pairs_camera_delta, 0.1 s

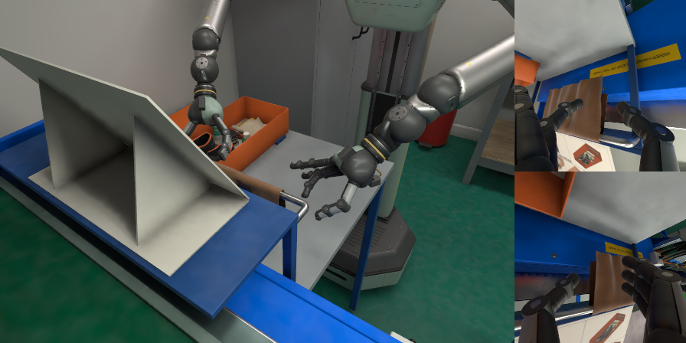R -131 -47 888, 5 98 -21, 100 -5 -2, 63, tips 0 -41 145, 23 40 147, 0 40 147, -23 40 147. L 121 64 726, -70 67 23, 29 57 -76, 50, tips 0 34 145, 23 -102 130, 0 -33 147, -23 -103 129. Base. Camera 711, -5 -79 -61

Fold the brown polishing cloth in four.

R: position x=+0 y=+0 z=+0 grip=+16 thumb thumb_x=+0 thumb_y=-9 thumb_z=+0 index index_x=+0 index_y=+7 index_z=+0 middle middle_x=+0 middle_y=+8 middle_z=+0 ring ring_x=+0 ring_y=+8 ring_z=+0 | L: position x=+0 y=+0 z=+0 grip=+1 thumb thumb_x=+0 thumb_y=+0 thumb_z=+0 index index_x=+0 index_y=-1 index_z=-1 middle middle_x=+0 middle_y=+0 middle_z=+0 ring ring_x=+0 ring_y=+0 ring_z=+0 | base forward=+0 left=+0 turn_left=+0.0
